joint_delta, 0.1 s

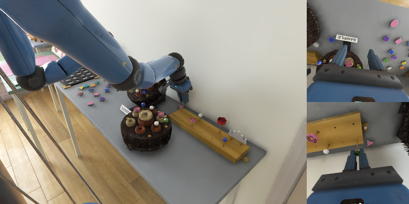R joints -22 34 48 -7 -64 21, 662 -6 93, 34 2 -94, -6 100 0, 13. L joints 3 -2 112 0 -106 0, 428 236 147, 7 0 -100, -5 100 0, 63. Torso joints 845. Camera 59 -595 620, 49 68 -54, 80 -59 -2

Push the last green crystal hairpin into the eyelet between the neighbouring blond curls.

R493461641502397495495 L500499501500500500500
